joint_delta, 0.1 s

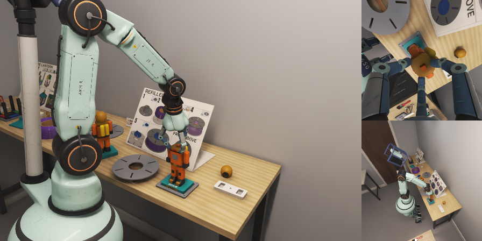R joints 11 -3 132 10 36 31, 342 -47 1031, 16 5 -99, 64 -76 7, 45, tips 0 -32 146, 24 15 146, -27 15 146. Torso joints 285. Base. Camera -342 -753 1550, 65 65 -39, 71 -70 1

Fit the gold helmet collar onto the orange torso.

R500500500500500500498t500499500i501501500m499500500
